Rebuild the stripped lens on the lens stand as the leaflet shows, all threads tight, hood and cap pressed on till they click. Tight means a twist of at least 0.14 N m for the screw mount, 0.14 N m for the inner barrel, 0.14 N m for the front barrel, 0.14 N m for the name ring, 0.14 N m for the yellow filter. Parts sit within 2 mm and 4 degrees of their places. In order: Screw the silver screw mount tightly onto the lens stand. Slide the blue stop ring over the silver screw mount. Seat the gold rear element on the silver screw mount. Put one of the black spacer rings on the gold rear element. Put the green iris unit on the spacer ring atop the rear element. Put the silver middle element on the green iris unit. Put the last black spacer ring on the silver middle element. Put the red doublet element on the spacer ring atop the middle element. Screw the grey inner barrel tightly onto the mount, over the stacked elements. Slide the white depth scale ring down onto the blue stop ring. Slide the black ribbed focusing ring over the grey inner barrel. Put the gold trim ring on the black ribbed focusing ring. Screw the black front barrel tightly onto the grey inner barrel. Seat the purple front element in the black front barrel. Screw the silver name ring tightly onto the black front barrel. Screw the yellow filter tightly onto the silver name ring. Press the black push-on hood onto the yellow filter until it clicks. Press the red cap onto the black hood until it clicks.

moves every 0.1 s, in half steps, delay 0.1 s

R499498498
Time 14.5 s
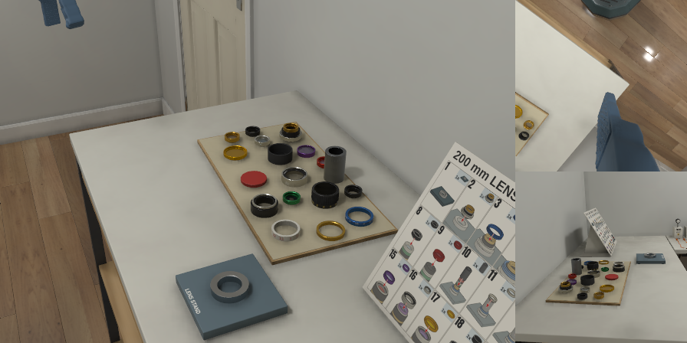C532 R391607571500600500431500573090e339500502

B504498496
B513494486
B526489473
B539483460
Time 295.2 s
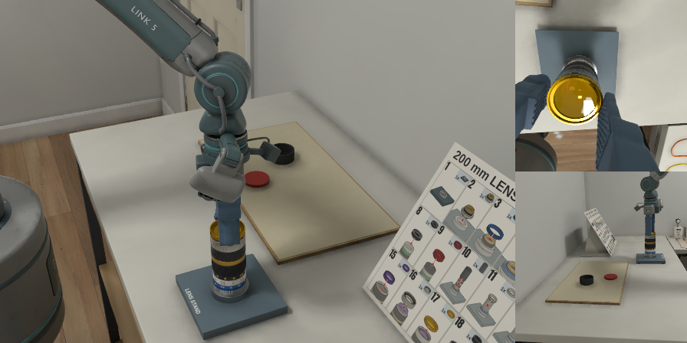C532 R488652442501599487514487402055e412532465

hold
R498496501502498499500
R500498500502490499500
R504500499500474500500
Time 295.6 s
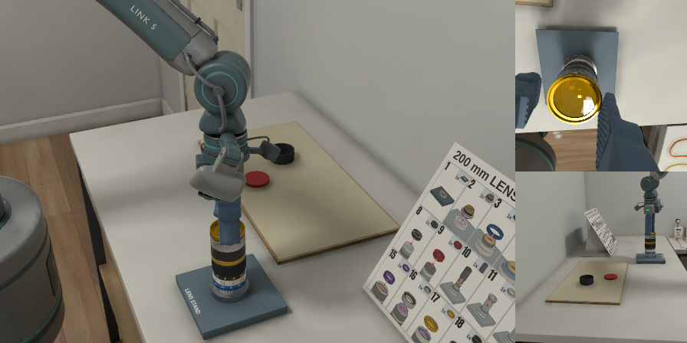C532 R488651442502599487515487402063e412532465

R510500502500448500500
R516498507500424500500
R520496514502400499500
R521496521502386499500
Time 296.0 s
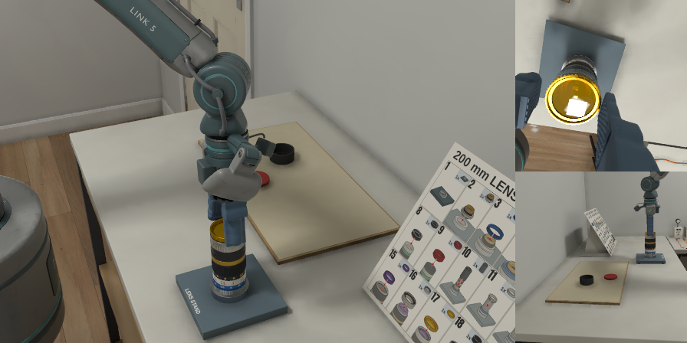C532 R491652442505599488546487412063e412532465

R517498525502380499500
R510498531500378497500
R503498531502378499500
R497496534502378499500
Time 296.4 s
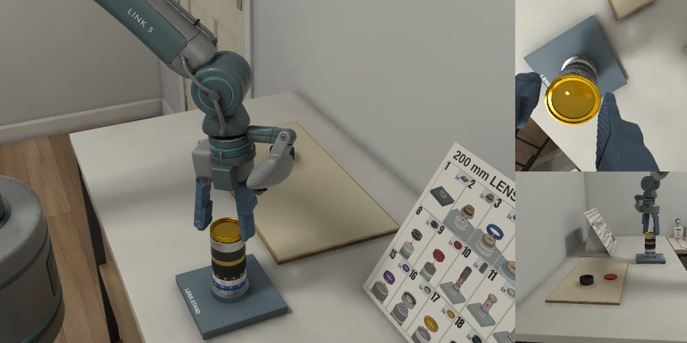C532 R494652447512599496595487473063e411531465

R492496531502380499500
R485496529502380499500
R478498527502378499500
R474498522503378500500
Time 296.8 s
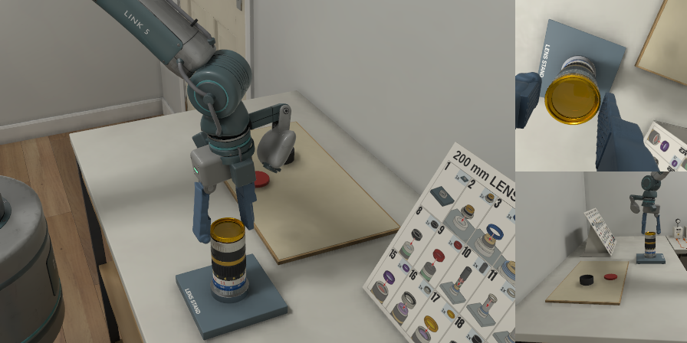C532 R493651453511599506584487553063e411531465

R470498518503378500500
R468496512500380500500
R466496506500380500500
R465496499500378500500
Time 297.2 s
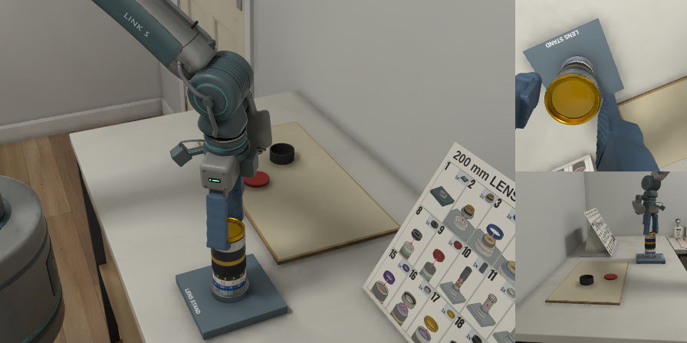C532 R488652456502599513516487598063e411532464

R468498490503378500500
R470498484501380502500
R475498480500380500500
R480498477500384500500
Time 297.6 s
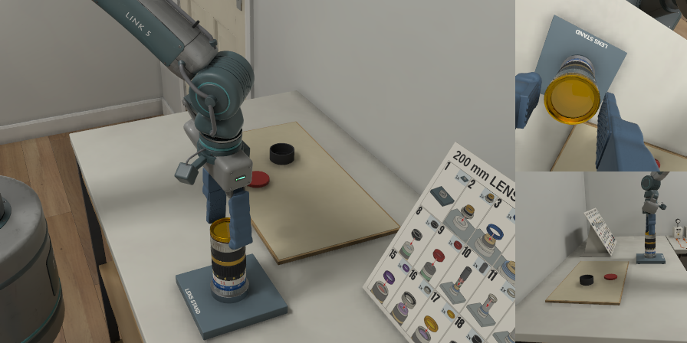C532 R482652455492599511438487577063e412532464

R486498478500398500500
R492498481500420500496
R497496487500448500500
R499496493498472501479
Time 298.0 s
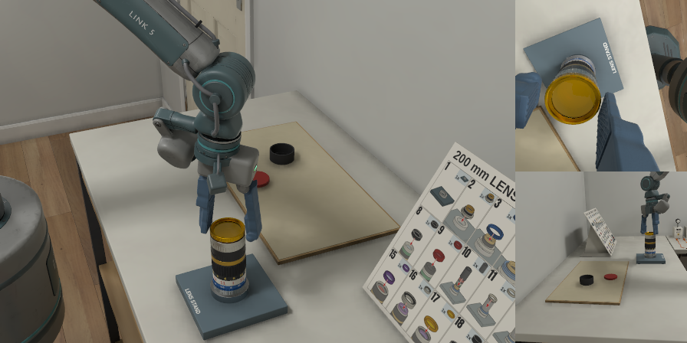C532 R480652450487599503402487518063e412532464

hold
hold
hold
R496498501500500500500
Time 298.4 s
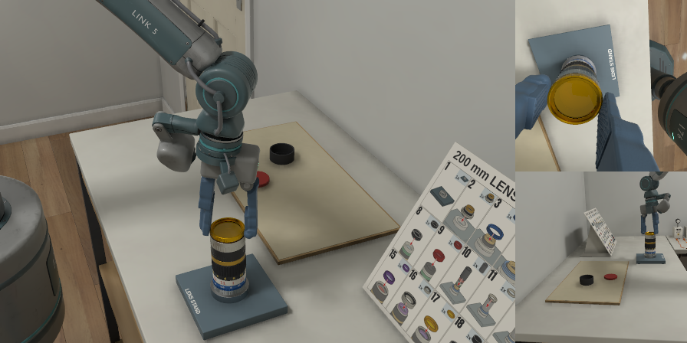C532 R480651449487599501401487505054e413532464

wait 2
R498498507500522500500
R499498514500550500500
R501498520500580500500
R507498523500602500500
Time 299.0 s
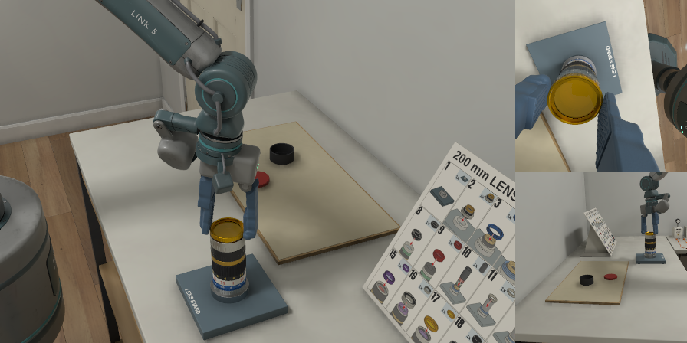C532 R480651450487599503403487520054e413532464

R512498524500614500500
R517498520500616500500
R521498516500616500500
R523498512500616500500
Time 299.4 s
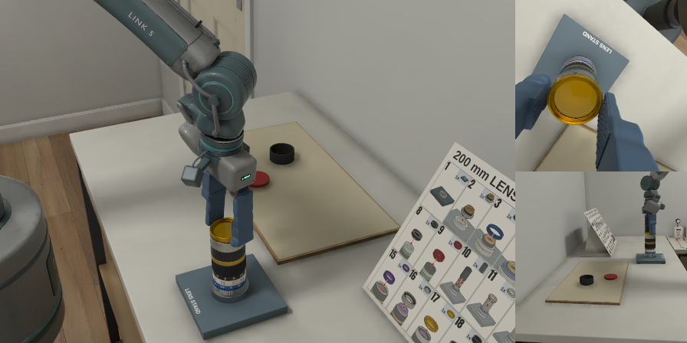C532 R483651455492599511443487581054e412532464

R524498506499616498500
R524498500499616498500
R525498495500616500500
R522498489498618501500
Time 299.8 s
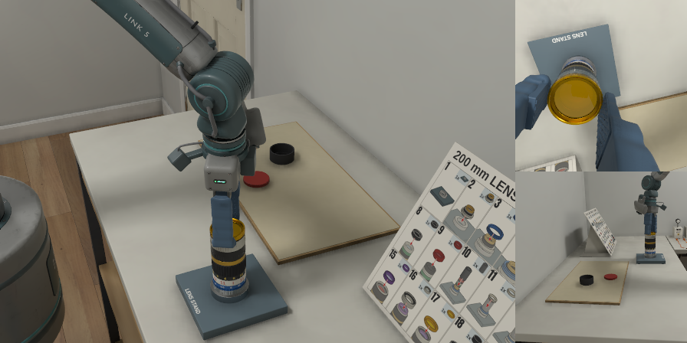C532 R488651456503599513519487597054e411532464

R520498483497618500500
R514498480497616500500
R509498477498616501500
R505498475498616501500
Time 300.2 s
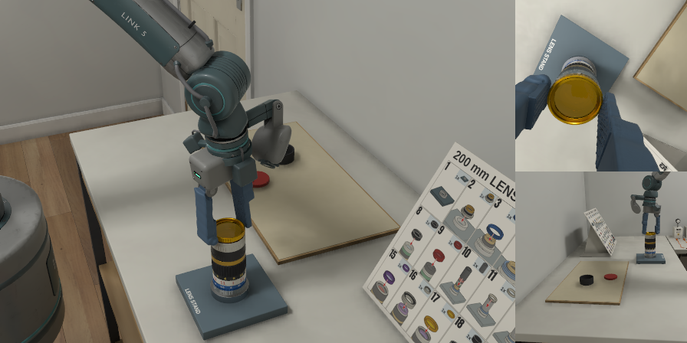C532 R493651453512599507584486553054e411531464

R499498474498616501500
R493498474497616503500
R489500475498616504500
R483500477500618503500
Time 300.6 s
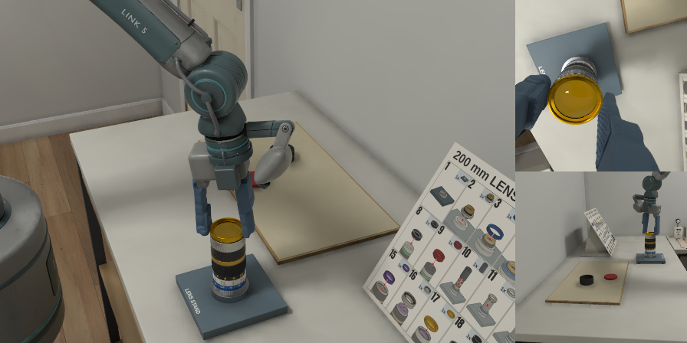C532 R494651447514599497596486476054e410531465

R477498480500618503500
R474498485500614503500
R477498491500594503500
R480498496501568502500
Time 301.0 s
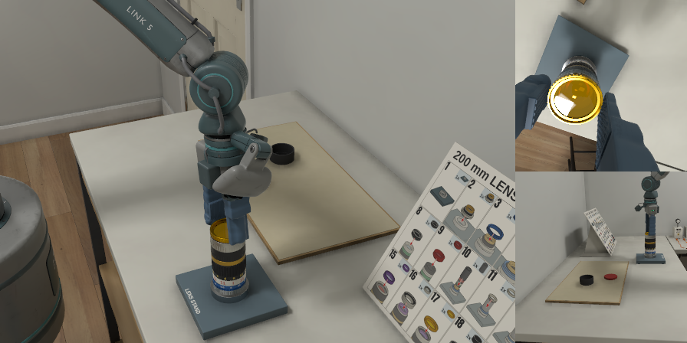C532 R491651443507599488549486414054e411531465

R489498499501538502500
hold
hold
hold
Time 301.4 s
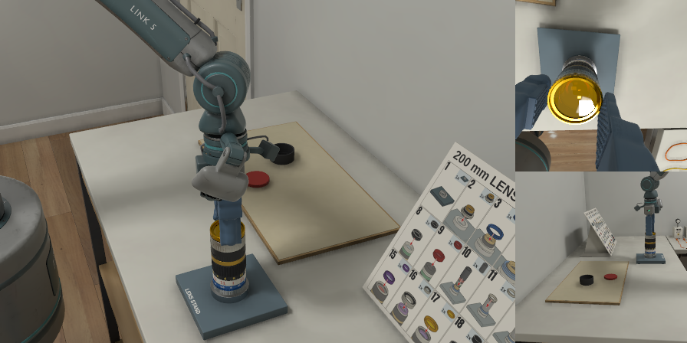C532 R489652442502599487519486403054e412532465

R497498503502500499510
R497498503502500499509
hold
hold
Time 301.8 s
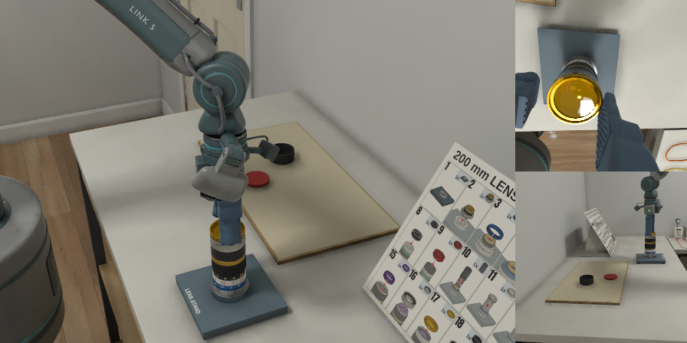C532 R489652442503599487519487403064e411531465

R498498501500496500500
R502498499500488500500
R506498500500468500500
R513498502500444500500
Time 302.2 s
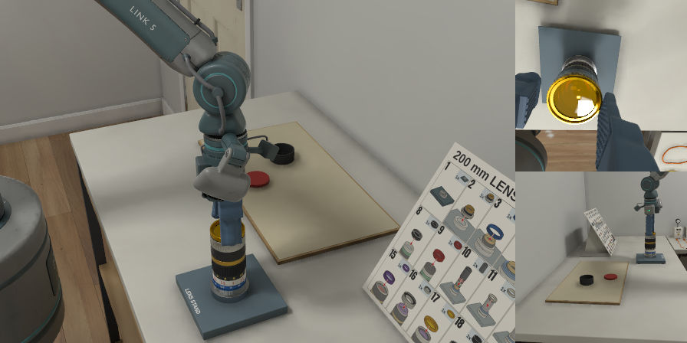C532 R489652442503599487525487404063e412532465

R516498510502418499500
R519498516502398499500
R517496523502386499500
R513496528500380500500
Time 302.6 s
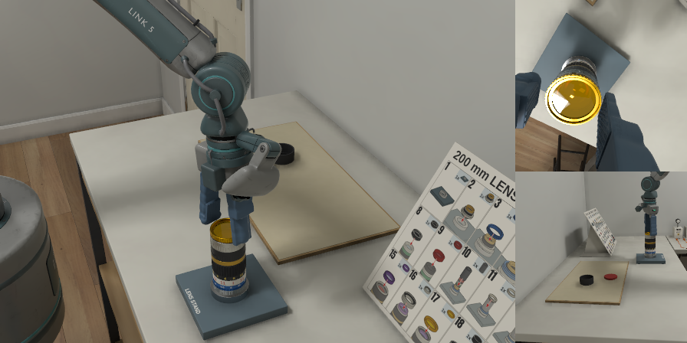C532 R493652444509599491575487435063e411532465

R508496530502380499500
R503498531502380499500
R495498531502380499500
R489498530502380499500
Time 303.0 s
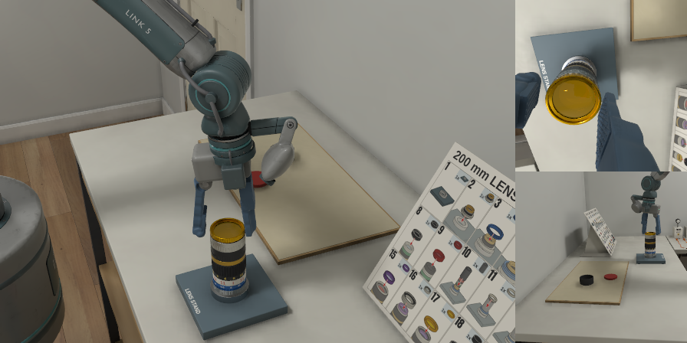C532 R495652450513599501599487511063e411531465

R482496528502380499500
R478496524502380499500
R473496521502380499500
R471498515503380500500
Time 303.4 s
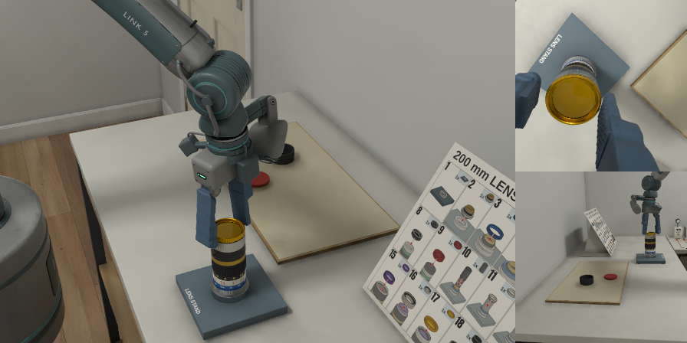C532 R491652455508599510558487581063e411531465

R467498510501380502500
R466498503500380500500
R468496496500380500500
R468496490500380500500
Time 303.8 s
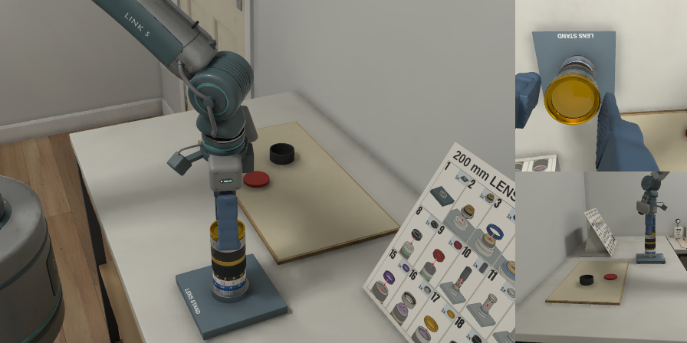C532 R485652456498599512479487597063e411532464

R473498484501380502500
R476498478501380502500
R481498474500388500500
R486498478500402500500
